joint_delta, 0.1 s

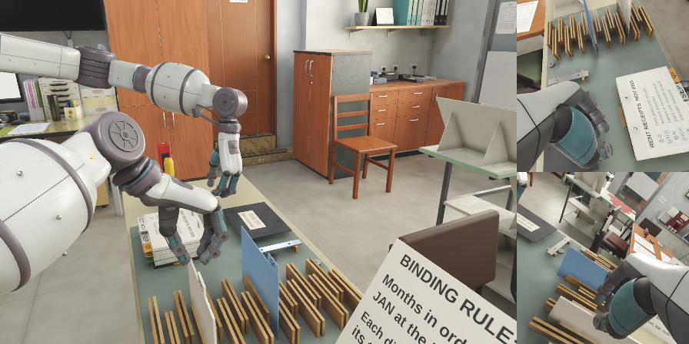R joints 62 34 -67 112 34 -77 49, 642 1 982, 1 -1 -100, 94 34 0, 14, tips 21 41 153, 34 75 154, 9 75 155. L joints 77 58 -80 79 93 -78 -32, 637 441 932, -43 29 -86, -47 73 49, 18, tips 21 -39 153, 30 -77 154, 6 -77 155. Torso joints 559. Base. Camera 751 -590 1351, 2 94 -34, 100 -2 -2

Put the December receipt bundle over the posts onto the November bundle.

R493500497497492507501499t500500500 Lt500501500i500500500m500499500 B500500500
